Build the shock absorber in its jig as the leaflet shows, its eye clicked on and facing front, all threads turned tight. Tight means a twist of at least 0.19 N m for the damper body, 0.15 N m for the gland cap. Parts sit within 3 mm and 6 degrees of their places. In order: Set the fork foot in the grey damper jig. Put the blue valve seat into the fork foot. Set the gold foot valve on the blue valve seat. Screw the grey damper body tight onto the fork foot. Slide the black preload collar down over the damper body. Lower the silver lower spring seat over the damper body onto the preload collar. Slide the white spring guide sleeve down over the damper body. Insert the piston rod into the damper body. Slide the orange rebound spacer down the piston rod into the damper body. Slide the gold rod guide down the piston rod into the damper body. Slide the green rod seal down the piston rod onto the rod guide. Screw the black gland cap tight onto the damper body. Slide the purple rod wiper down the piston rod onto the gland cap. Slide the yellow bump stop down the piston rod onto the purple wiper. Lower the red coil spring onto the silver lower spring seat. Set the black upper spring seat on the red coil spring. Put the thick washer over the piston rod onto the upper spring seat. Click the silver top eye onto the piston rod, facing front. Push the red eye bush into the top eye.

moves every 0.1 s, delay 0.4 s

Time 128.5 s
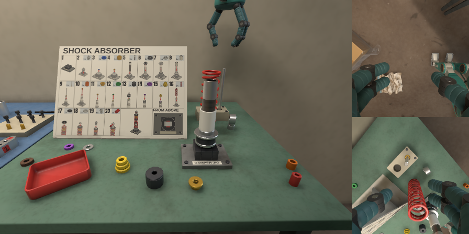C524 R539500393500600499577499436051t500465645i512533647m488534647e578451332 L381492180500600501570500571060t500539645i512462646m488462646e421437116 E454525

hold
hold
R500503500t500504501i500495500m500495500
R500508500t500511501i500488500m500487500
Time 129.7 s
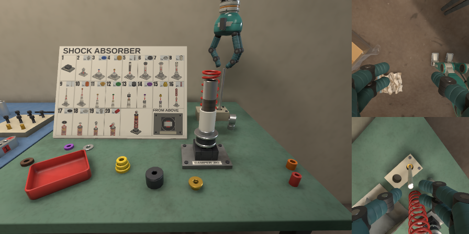C524 R541517398501600500579500439024t500479645i512520646m488519647e578457333 L381492180500600501570500571060t500539645i512462646m488462646e421438116 E454525

Rt500499500i500500501m500500501
Rt500499501m500501501
Rt500502501i500498501m500498501
Ri500495500m500495500
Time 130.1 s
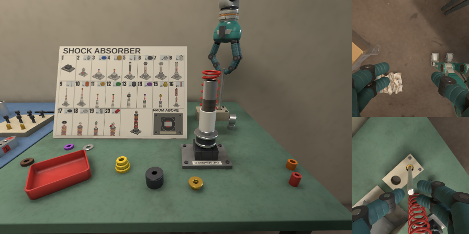C524 R540521397500600500579500439017t500483644i512517646m488516646e578459333 L381492180500600501570500571060t500539645i512462646m488462646e421438116 E454525

Rt500504501i500495500
Rt500504500i500494500m500494500
Rt500505500i500495500m500495500
Rt500506500i500494500m500495500
Rt500505500i500494500m500494500
Rt500502499i500497499m500498499
Rt500506496i500493496m500496497
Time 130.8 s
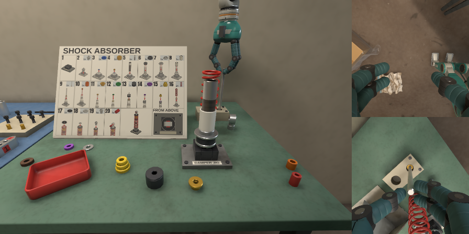C524 R540521397500600500579500439009t500486646i512513647m488512647e578459333 L381492180500600501570500571060t500539645i512462646m488462646e421438116 E454525

Rt500511494i500490494m500494496
Rt500512494i500489495m500494497
Rm500495498
hold
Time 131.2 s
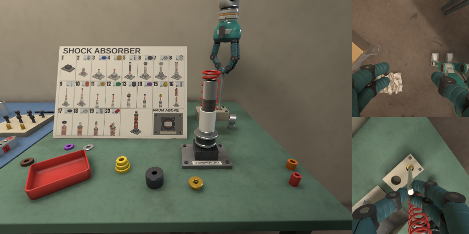C524 R540521397500600500579500439001t500489646i512510648m488506647e578459333 L381492180500600501570500571060t500539645i512462646m488462646e421438116 E454525

Ri500488495
hold
R500499500
R500497500
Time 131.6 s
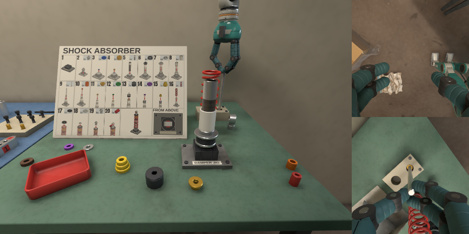C524 R540521397500600500579500439000t500491644i512510647m488501643e578459333 L381492180500600501570500571060t500539645i512462646m488462646e421438116 E454525

R500494500
R500488500
R500483500
R500476500
R500471499
R499465498
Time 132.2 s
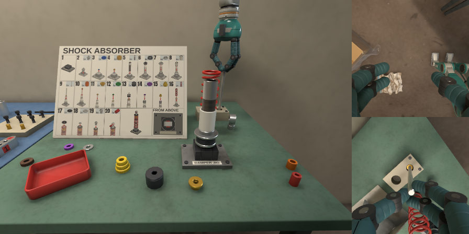C524 R540519397500600500579500439000t500491644i512510647m488501643e578458333 L381492180500600501570500571060t500539645i512462646m488462646e421437116 E454525

R498461496
R497457493500499500500e497483498
R497454491500497500500
R495452488500494500500
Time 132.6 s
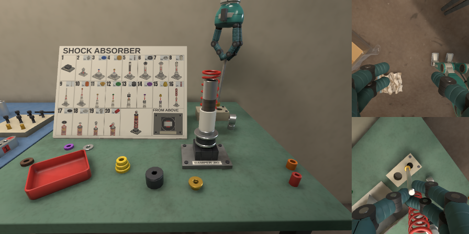C524 R540508397500600500579500439000t500492644i512510647m488501643e578455333 L381492180500600501570500571060t500539645i512462646m488462646e421438116 E454525

R494451485500492500500
R493452483499492500500
R492454481499492500500
R491463477500492500500t500509496i500487494e501485495
